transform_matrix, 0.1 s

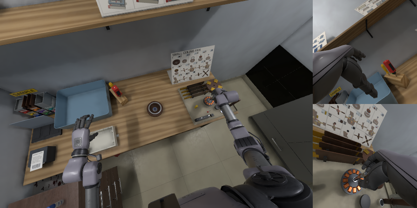R 467 -616 117, 0 0 -100, 86 -51 -1, 32, tips 15 24 125, 23 70 125, 5 70 125, -11 40 66, -27 37 60. L 448 280 328, 70 -12 -71, -70 12 -71, 96, tips 15 12 123, 26 -105 124, 5 -106 125, -16 -106 122, -40 -102 103. Base. Head -18 66. Camera 217 -18 915, 39 -13 -91, -31 -95 0
right matrix: 0.505 0.863 -0.004 0.467 0.863 -0.505 0.004 -0.616 0.001 -0.006 -1.000 0.117; gripper: 0.032; thumb: 0.015 0.024 0.125; index: 0.023 0.070 0.125; middle: 0.005 0.070 0.125; ring: -0.011 0.040 0.066; little: -0.027 0.037 0.060
left matrix: -0.173 -0.696 0.697 0.448 -0.985 0.122 -0.123 0.280 0.001 -0.707 -0.707 0.328; gripper: 0.096; thumb: 0.015 0.012 0.123; index: 0.026 -0.105 0.124; middle: 0.005 -0.106 0.125; ring: -0.016 -0.106 0.122; little: -0.040 -0.102 0.103
base: 0.000 0.000 0.000
head: -0.314 1.152

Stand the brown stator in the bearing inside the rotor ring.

right matrix: 0.505 0.863 -0.003 0.467 0.863 -0.505 0.002 -0.615 0.000 -0.003 -1.000 0.110
left matrix: -0.173 -0.696 0.696 0.448 -0.985 0.122 -0.124 0.280 0.001 -0.707 -0.707 0.328
head: -0.312 1.152
